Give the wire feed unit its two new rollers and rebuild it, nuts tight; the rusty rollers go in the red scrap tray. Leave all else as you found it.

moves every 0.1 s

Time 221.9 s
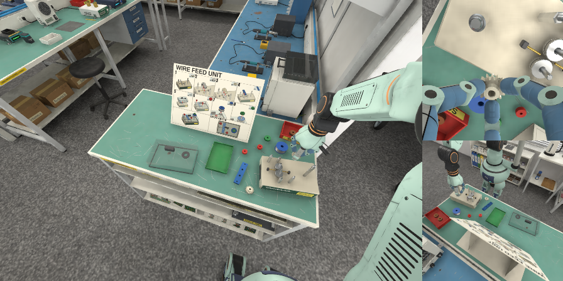C554 R586646336500600501402500518021t500482646i516509646m484509646e568526275

R462488466
R465494469
R470499473
R479503482
R489506491
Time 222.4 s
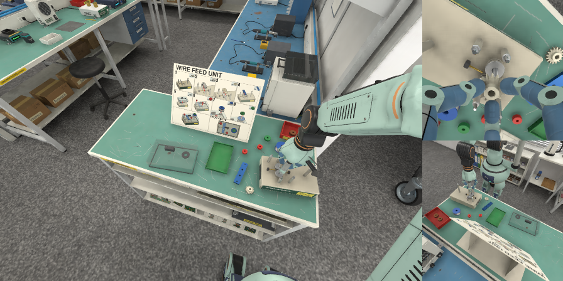C554 R570644323500600501402500518021t500482646i516509646m484509646e561517264

R496506497
R499504499
hold
hold
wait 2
R500501500
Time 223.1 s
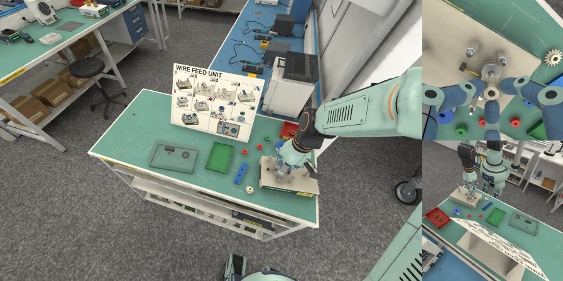C554 R569645322499600500402499518021t500482646i516509646m484509646e561518265

R500503500
R500504500
R500505500
R500505500
R500505500
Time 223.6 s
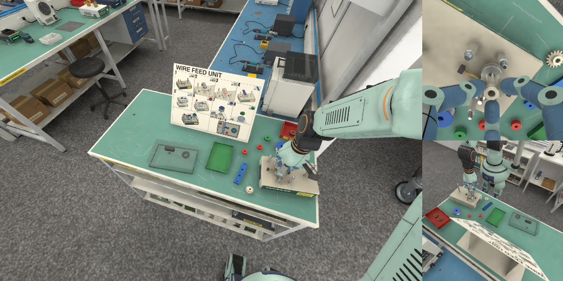C554 R569648322499600500402499518021t500482646i516509646m484509646e561518266

R500505500
R500505500
R500505500
R500505500
R500505500
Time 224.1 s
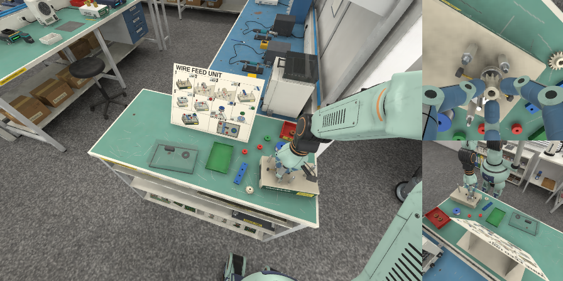C554 R569651322499600500402499518021t500482646i516509646m484509646e561520268

R500505500
R500505500
R500505500
R500505500
R500504500
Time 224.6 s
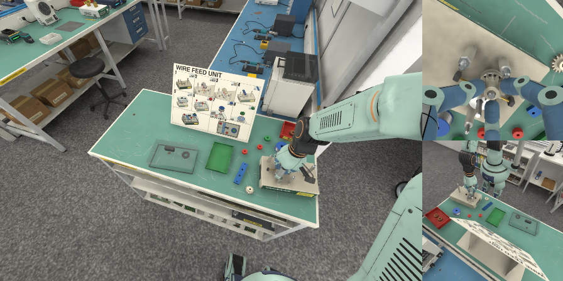C554 R569654322499600500402499518021t500482646i516509646m484509646e561521270

R500504500
R500504500
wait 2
Ri491496496m509495496
Rt500502499i496498498m504498498
Rt500497501i501501500m499501500
Rt500496501i503502500m497503500
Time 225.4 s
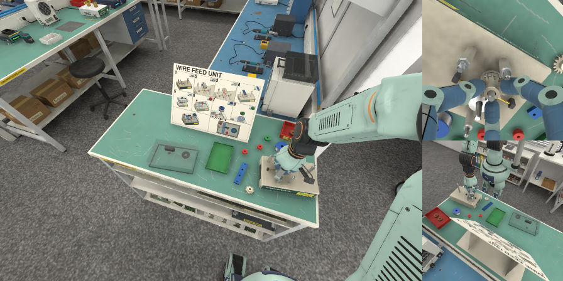C554 R569654322499600500402499518021t500481646i517509646m484509646e562522271

Rt500495501i504503500m496503500
Ri504503501m496503501
Rt500495502i501501501m498501501
hold
Rt500497501m501500500
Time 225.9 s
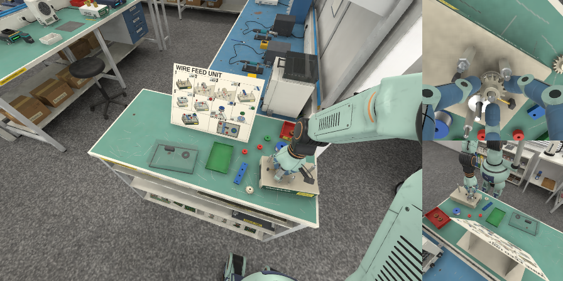C554 R569655322499600500402499518031t500476647i520511647m480512647e562522271

hold
hold
Rt500501500
R500495500t500502500
R500487500
R496480498
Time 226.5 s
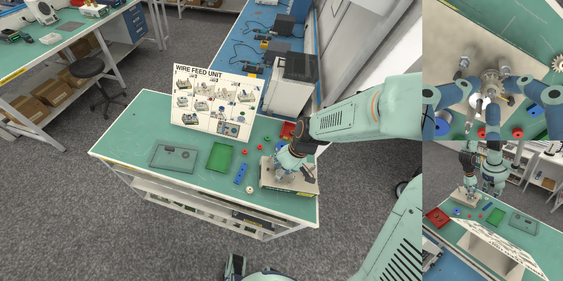C554 R569652322499600500402499518030t500477647i519511647m481512647e561520269

R487475495500501500500
R475481490t500499500i502501500m498501500
R463498485500502500500
R457513483500503500500
R458524483m499500500
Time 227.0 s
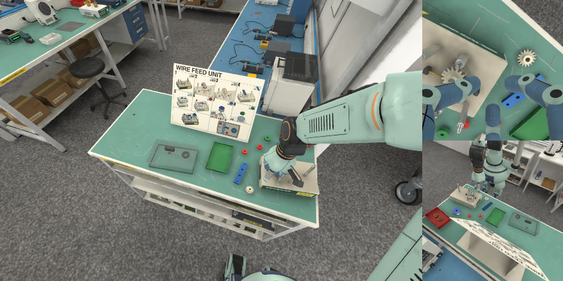C554 R554647316500600501402500521033t500476647i521512647m479513647e555516263

R464529486499502501500
R473530489500503501500
R483525493
R492517497500501500500
R497510499
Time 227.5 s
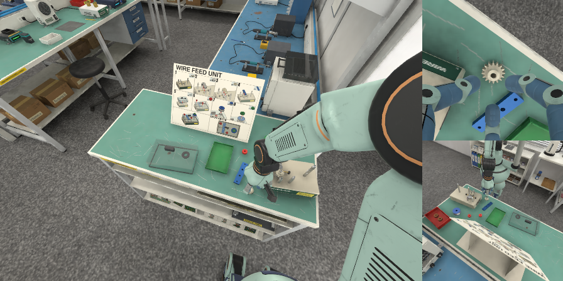C554 R541661311500600500403500525033t500476647i521512647m479512647e549521272

R499506499500501501500
hold
R501501500500500500500
hold
hold
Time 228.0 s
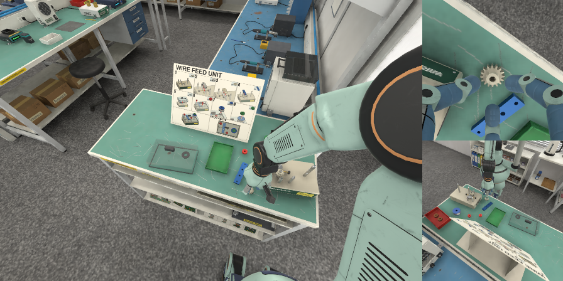C554 R541663311500600500403500525033t500476647i521512647m479512647e549522273

hold
R500503500
R500506500
R500510500
R500514500
R500515501
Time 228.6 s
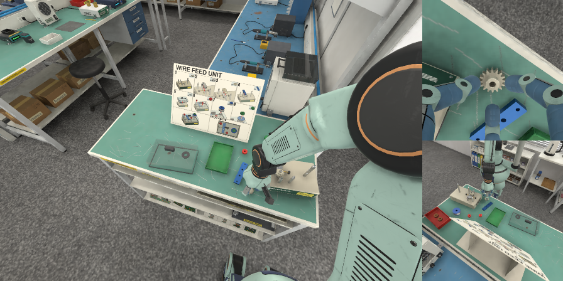C554 R541667311500600500403500525033t500476647i521512647m479512647e549525276

R500513500
R500510500
R500507500
R500504500
hold
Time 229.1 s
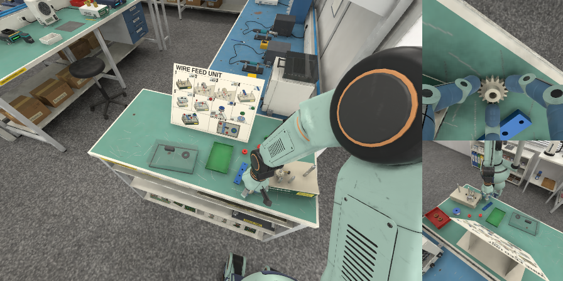C554 R541672311500600500403500525033t500476647i521512647m479512647e548528280

hold
Rt500507500i495497500m505497500
hold
Rt500502499i498499499m501499499
R500501500t500504497i494497497m506497497
R500501500t500506496i492496495m509495495
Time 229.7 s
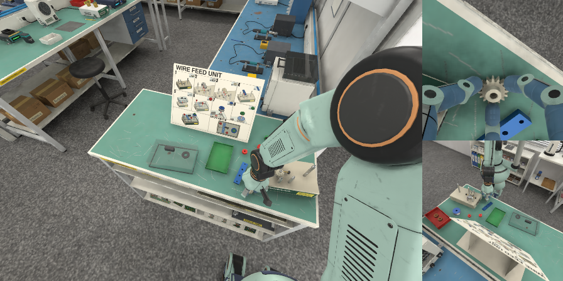C554 R541672311500600500403500525030t500478647i520511647m480512647e548528280

R500496500i492496496m508495496
R500492500t500505498i493497497
R500490500t500503499m505498498
R500488500i495498498
R500491500
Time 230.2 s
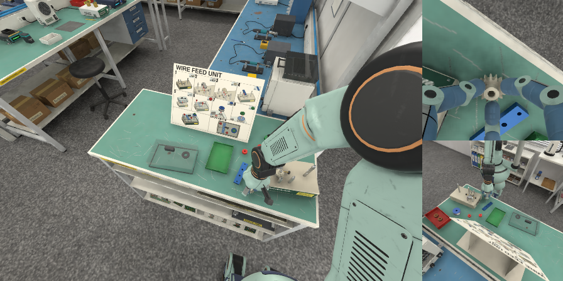C554 R541668311500600500403500525021t500482645i517509645m483509645e549525277

R500496500
R500499500
hold
hold
R500491500
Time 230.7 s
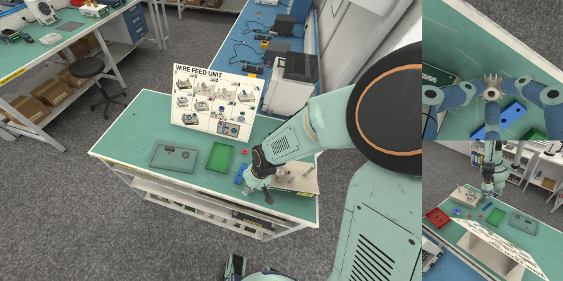C554 R541666311500600500403500525021t500482645i517509645m483509645e549524276

R502482501
R509473505
R517468511500499500500
R526467517
R533470521500499500500t500504499i494497498m506497498
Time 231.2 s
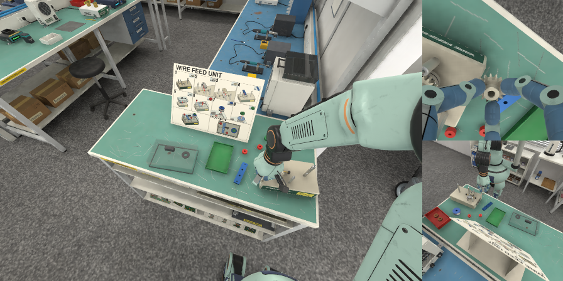C554 R550651317500600500403499524021t500482645i517509645m483509645e553518266

R537475524t500505498i493496497m507496497
R540480526500499500500t500506497i492496496m508496496
R537489524
R532496521500499499500
R520503513500499499500t500504498i493497497m506496497
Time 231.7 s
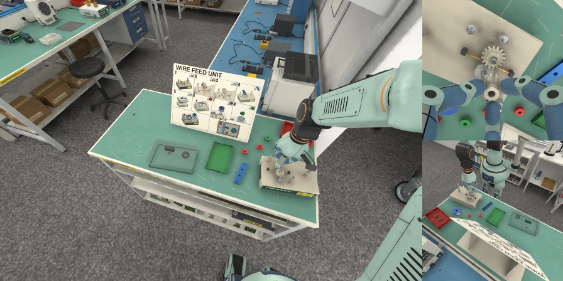C554 R569643329499600500403499523021t500482645i517509645m484510645e560519267

R510506506500499499500t500503499i494497498m505497498
R503505502i495498498
R501504501
hold
hold
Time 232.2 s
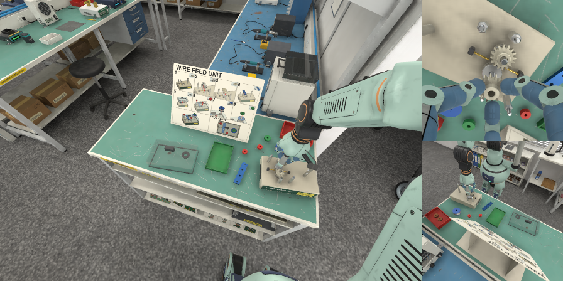C554 R571646330500600500402500522021t500482645i516509645m483509645e561521270

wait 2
R499500500
R499501500500501500500
R499503500
R500505500
R500505500
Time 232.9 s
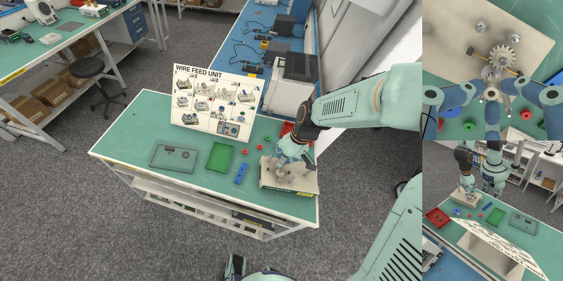C554 R571647330500600500403500523021t500482645i516509645m483509645e561521270

R500505500
R500505500
R500505500
R500505500
R500505500
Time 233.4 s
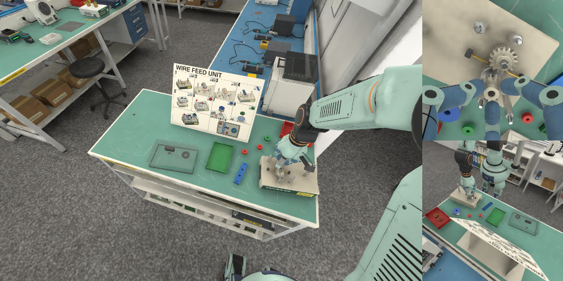C554 R571650330500600500403500523021t500482645i516509645m483509645e562522272

R500505500
R500505500
R500505500
R500505500
R500505500
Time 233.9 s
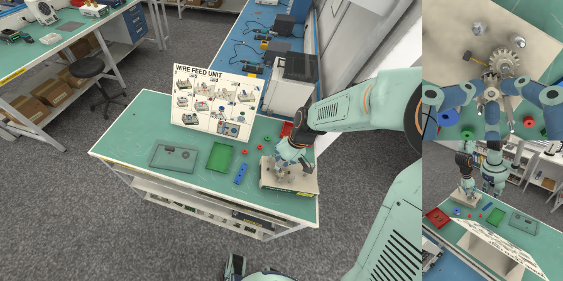C554 R571652330500600500403500523021t500482645i516509645m483509645e562524274

R500505500
R500505500
R500504500
R500503500
Ri495497498
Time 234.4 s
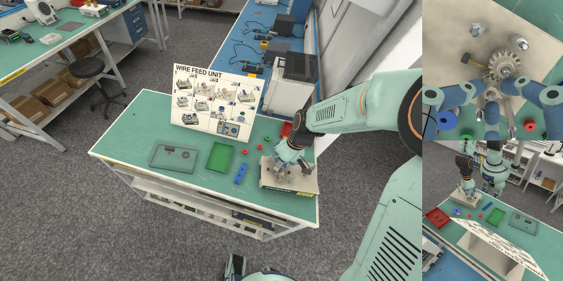C554 R571654330500600500403500523021t500482646i516509645m483509645e562525275

Rt500505498i494497498m507497497
R500501500t500506497i493496497m508496496
R500500500i492496497
hold
hold
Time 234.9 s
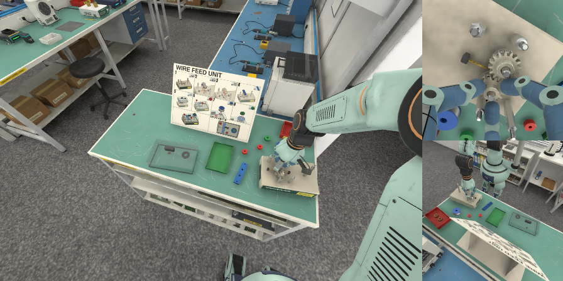C554 R571654330500600500403500523021t500482645i516509645m483509645e562525275

hold
R500500500
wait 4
Rt500505498i494496497m507497497
Rt500500499i498499499m502499499
Rt500496501i503502501m498502501
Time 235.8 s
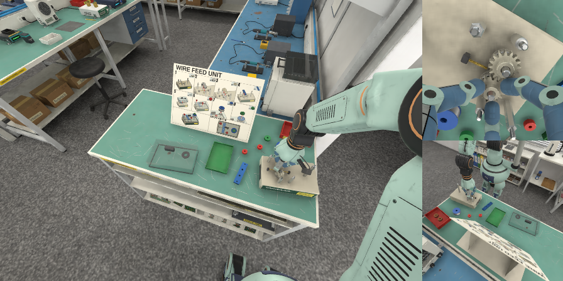C554 R571654330500600500403500523021t500481645i516509645m483509645e562524275

Rt500495501i504503501m496503501
Rt500495502i505503502
Rt500497501i505503502
Ri503502501
hold
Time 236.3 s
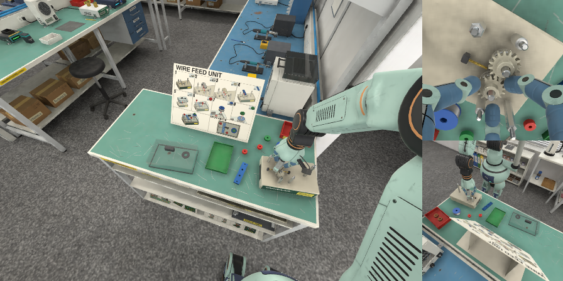C554 R571654330500600500403500523031t500476647i520512647m479512646e562524275

hold
hold
R500493500
R499483500
R494472499
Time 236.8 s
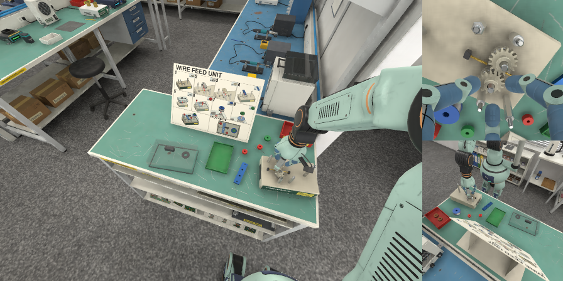C554 R570649330500600500403500523032t500476647i521512647m479512646e562523273

R487467499500501500500t500494500i505503500m495503500
R471477500500504500500t500492500i506504500m493504500
R456493501500506501500i506503500
R449508501499507501500
R451518500499508500500
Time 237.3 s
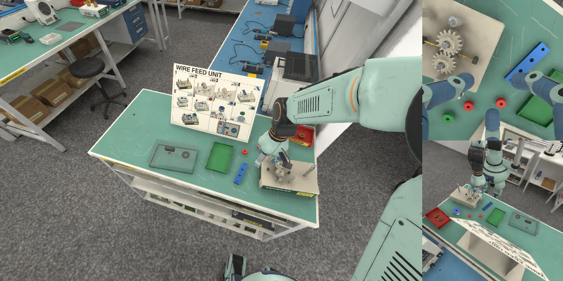C554 R550644330500600500405500532047t500468647i527516647m473516646e554519268

R456526500500508500500
R459531500500508501500
R468534500500508501500
R478533500500507501500
R488525500500505501500
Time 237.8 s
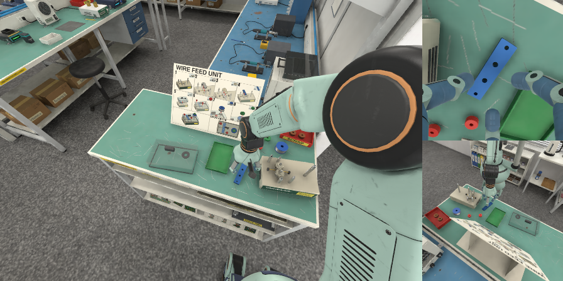C554 R533661330500600499411500545048t500468647i528516647m472516646e545527279

R495515500501503501500
R499508500501502500500
hold
R500501500
hold
hold
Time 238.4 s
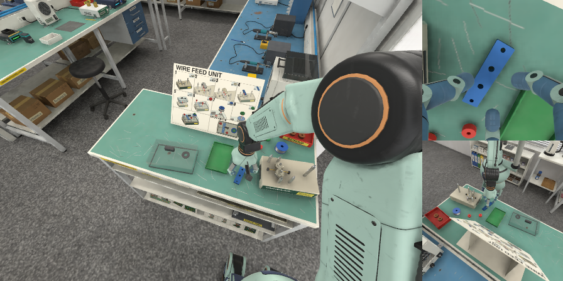C554 R532664330500600500412500547048t500468647i528516647m472516646e544530282

hold
R501503500
R501507500
R501511500
R501513501
R501514500
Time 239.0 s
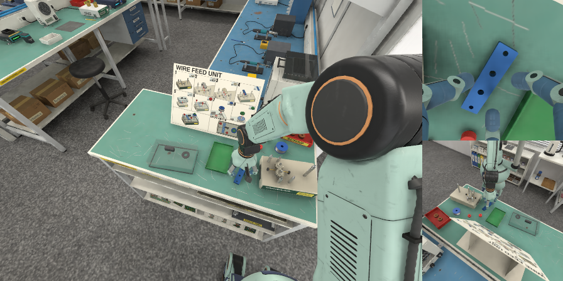C554 R532668330500600500412500547048t500468647i528516647m472516646e544532284

R500513500
R500511500
R500507500
R500504500
R500502500
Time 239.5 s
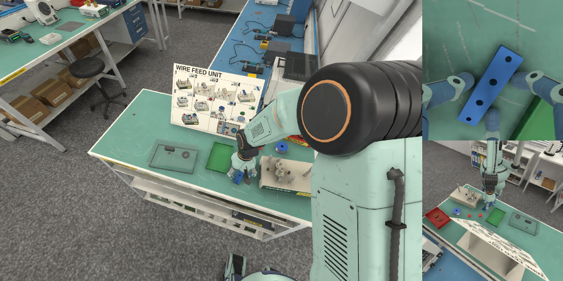C554 R532673330500600500412500547048t500468647i528516647m472516646e544535287

hold
Rt500505500i495498500m504498500
hold
Rt500506500m504498500
Rt500506500i495497500m504498500
Rt500506500i496497500m504497500
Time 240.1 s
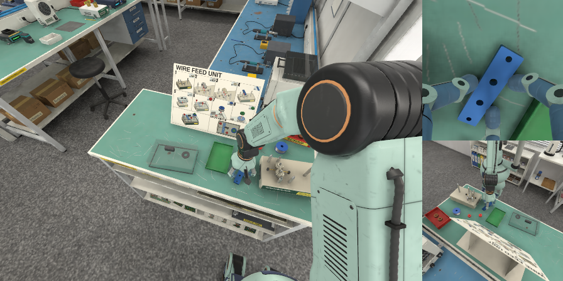C554 R533673330500600500412500547037t500473647i523514647m477514647e543535287

Rt500503500i495497500m504497500
R499502500t500501499i500500499m504497500
Rm505497499
Rt500501499m505496499
Rt500503499i498498500m502498499
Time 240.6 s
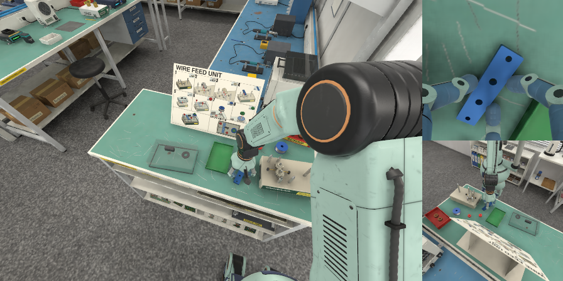C554 R532673330500600500412500547034t500473647i522513646m481512647e543535287

Rt500507498i494496498m505496498
Rt500510497i490493496m508494496
R500501500t500511496i490493496m510493495
R500497500i493494497m508493496
R500493500i494494497m507494496
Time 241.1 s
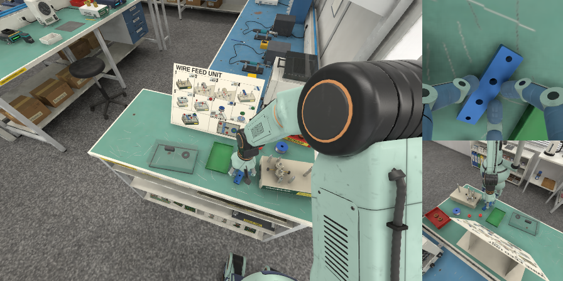C554 R533672330500600500412500547023t500475646i513511644m488510644e544535287

R500489499
R500488500i497495498
R500490500
R500495500
hold
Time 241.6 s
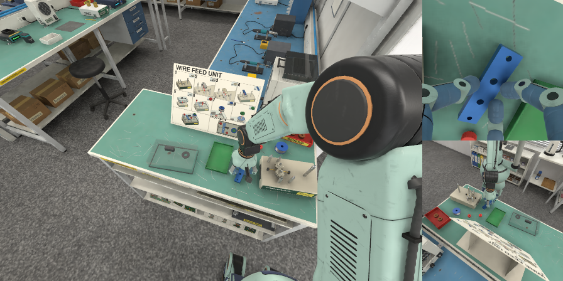C554 R533667330500600500412500547022t500475646i513511644m489511644e544532284

hold
hold
R500492500500499501500
R502482500500497502500
R507471499500495503500
R512463498501494504500
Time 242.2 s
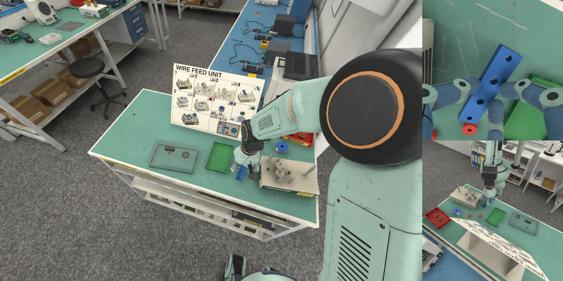C554 R534660330497600500410497544022t500475646i513511644m489511644e546527279

R520459498501494504500
R528459497501493504500
R536465496501493504500
R542472495501493504500
R547481495501493504500
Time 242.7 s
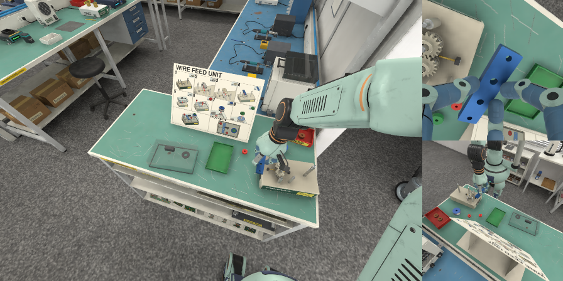C554 R550640328489599502406489532022t500475646i513511644m489511644e556517264

R548492495501493504500
R542506496502493504500
R530518497502493503500
R517519498501495502500
R507513500500497501500
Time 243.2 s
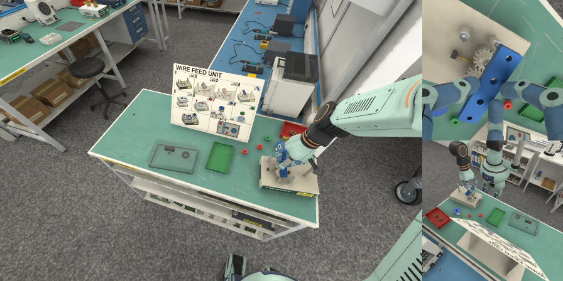C554 R569644326481598503404481520022t500475646i513511644m489511644e564519266

R501507500
R500504500
hold
hold
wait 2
R500501499
